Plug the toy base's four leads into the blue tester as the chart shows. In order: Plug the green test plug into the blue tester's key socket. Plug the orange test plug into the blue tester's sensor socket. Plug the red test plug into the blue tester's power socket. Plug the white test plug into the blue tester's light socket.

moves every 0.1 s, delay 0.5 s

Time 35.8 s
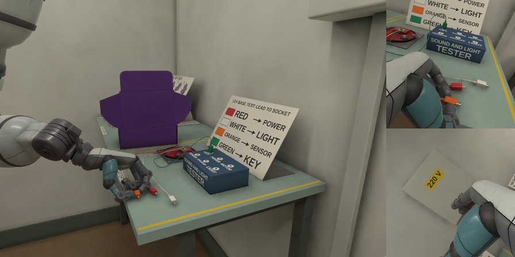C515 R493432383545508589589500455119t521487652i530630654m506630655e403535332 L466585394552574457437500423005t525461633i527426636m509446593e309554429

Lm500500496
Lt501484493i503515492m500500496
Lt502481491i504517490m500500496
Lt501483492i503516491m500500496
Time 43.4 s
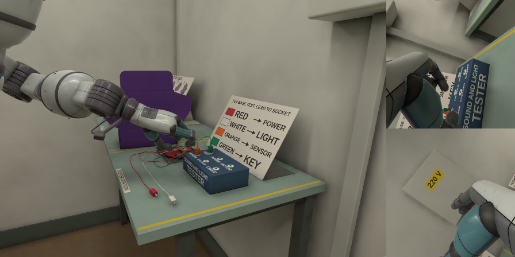C515 R493431383545508589589500455119t521487652i530630654m506630655e403535332 L491559420546581537412535533028t524475634i525409635m509446593e346519472

L484510489469483501500
L485512490469483501500
L486515491470484501500
L487518491470484501500
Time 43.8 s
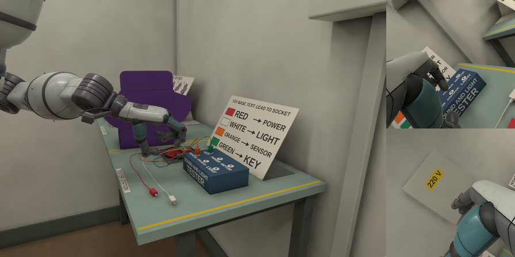C515 R493431383545508589589500455119t521487652i530630654m506630655e403535332 L482560412539592505408539492028t524475634i525409635m509446593e337529465

L489519493473485501500e475520471
L491520495477487501500e479517474
L494521496485491500500e483513478
L495525496492495500500
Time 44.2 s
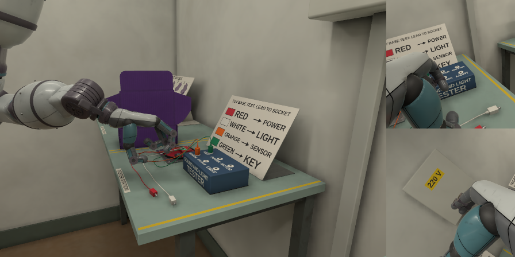C515 R493431383545508589589500455119t521487652i530630654m506630655e403535332 L475565406540587471415523453028t524475634i525409635m509446593e325540454

L498519498
L498515498499499500500
L499508499
hold
